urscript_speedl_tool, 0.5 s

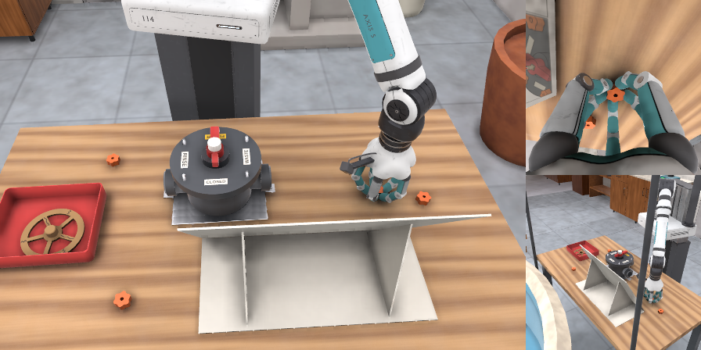R 253 708 560, 0 100 0, 52 0 86, 22, tips 0 -16 145, 18 -7 145, 13 17 146, -12 15 145, -16 -5 145. Camera 724, 1 76 65, 100 -1 0

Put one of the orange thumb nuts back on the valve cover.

speedl(in_tool([0.069, -0.023, -0.093, 0.00, 0.00, -0.19]), a=5)
rq_move(244)
set_thumb([0.000, -0.001, 0.002])
set_index([0.004, -0.001, 0.003])
set_middle([0.000, 0.000, 0.000])
set_ring([-0.001, 0.002, 0.001])
set_little([0.000, -0.001, 0.002])
